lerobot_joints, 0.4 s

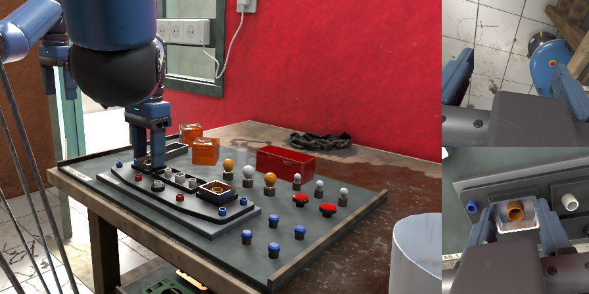R joints -43 8 89 0 -97 48, 376 63 57, 0 0 -100, -8 -100 0, 49. L joints 35 8 104 0 -113 -35, 405 444 145, 0 0 -100, 0 -100 0, 94. Torso joints 710. Base. Camera -122 -510 320, 76 58 -30, 61 -79 3
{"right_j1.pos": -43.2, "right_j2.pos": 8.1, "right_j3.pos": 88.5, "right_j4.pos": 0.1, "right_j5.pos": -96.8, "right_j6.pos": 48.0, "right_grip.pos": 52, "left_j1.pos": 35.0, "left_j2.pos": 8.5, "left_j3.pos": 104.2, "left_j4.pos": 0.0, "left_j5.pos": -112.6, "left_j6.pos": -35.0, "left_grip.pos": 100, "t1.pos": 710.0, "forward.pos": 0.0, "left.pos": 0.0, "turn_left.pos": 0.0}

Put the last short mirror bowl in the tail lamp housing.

{"right_j1.pos": -43.2, "right_j2.pos": 8.1, "right_j3.pos": 88.4, "right_j4.pos": 0.1, "right_j5.pos": -96.6, "right_j6.pos": 47.8, "right_grip.pos": 68, "left_j1.pos": 35.0, "left_j2.pos": 8.4, "left_j3.pos": 104.2, "left_j4.pos": 0.0, "left_j5.pos": -112.7, "left_j6.pos": -35.0, "left_grip.pos": 100, "t1.pos": 709.9, "forward.pos": 0.0, "left.pos": 0.1, "turn_left.pos": 0.0}
